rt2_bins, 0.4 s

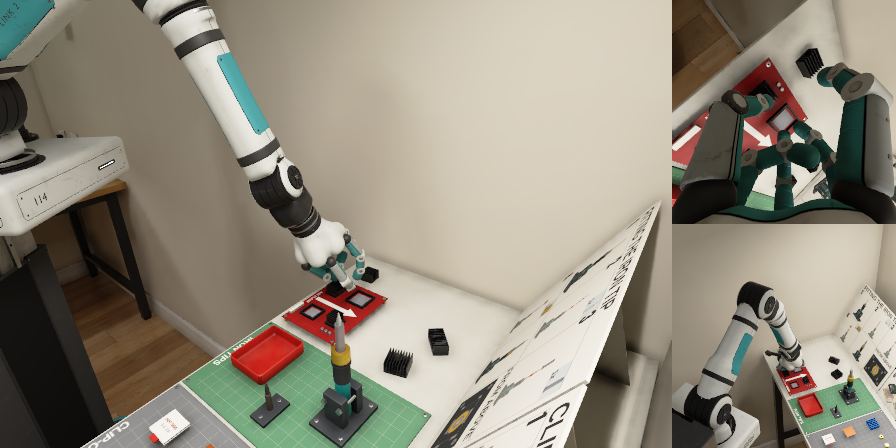R 637 72 878, 41 25 -88, 79 -58 20, 33, tips 0 -34 149, 66 -21 147, 12 16 147, -12 16 147, 20 7 93. Base. Camera 692 -627 1324, -9 90 -42, 100 8 -5

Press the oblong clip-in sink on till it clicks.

0 120 134 134 137 142 128 195 128 137 124 128 128 128 128 128 128 128 128 128 128 128 128 128 128 128
